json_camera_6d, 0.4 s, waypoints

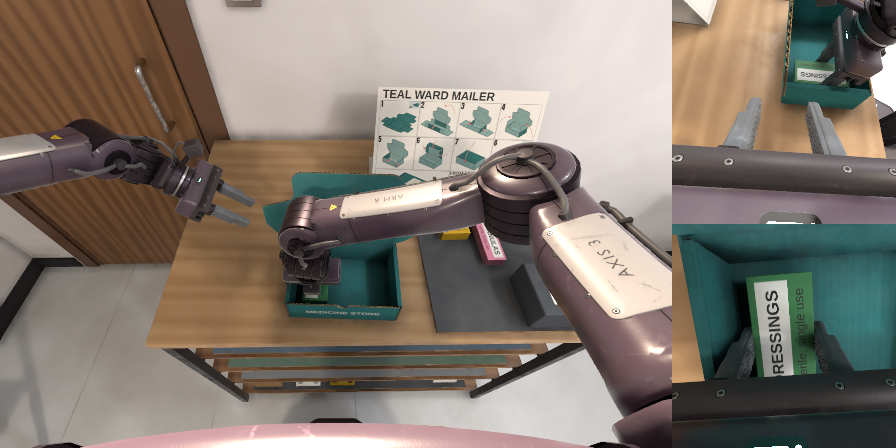R -45 127 723, 1 34 94, 100 2 -2, 54. L -188 -26 657, 76 41 50, -3 80 -61, 44. Base. Head 0 53. Camera 687, 0 -60 -80
{"right": {"position": [-0.045, 0.127, 0.723], "rotation": [0.021, -0.940, 0.340, 1.000, 0.015, -0.020], "gripper": 0.054}, "left": {"position": [-0.188, -0.026, 0.657], "rotation": [0.644, -0.451, -0.619, -0.026, 0.795, -0.606], "gripper": 0.044}, "base": [0.000, 0.000, 0.000], "head": [-0.001, 0.919]}

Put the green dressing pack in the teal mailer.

{"right": {"position": [-0.045, 0.136, 0.732], "rotation": [0.026, -0.940, 0.341, 1.000, 0.021, -0.020], "gripper": 0.069}, "left": {"position": [-0.189, -0.026, 0.656], "rotation": [0.643, -0.451, -0.620, -0.026, 0.795, -0.605], "gripper": 0.044}, "base": [0.000, 0.000, 0.000], "head": [-0.003, 0.918]}
